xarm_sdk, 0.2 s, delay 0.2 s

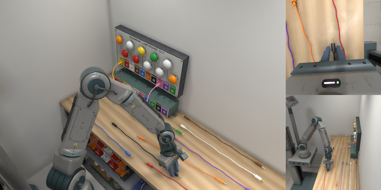R 430 -240 16, 0 -34 -94, -100 0 1, 22. Base. Camera -47 -486 960, 54 50 -68, 69 -72 1
arm.set_servo_cartesian([429.9, -240.0, 15.9, 179.7, -20.1, -89.8])
arm.set_gripper_position(172)
base.move(0.0, 0.0, 0.0)

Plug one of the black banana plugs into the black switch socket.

arm.set_servo_cartesian([429.8, -239.9, 16.1, 179.7, -20.0, -89.8])
arm.set_gripper_position(2)
base.move(-0.1, 0.0, 0.0)
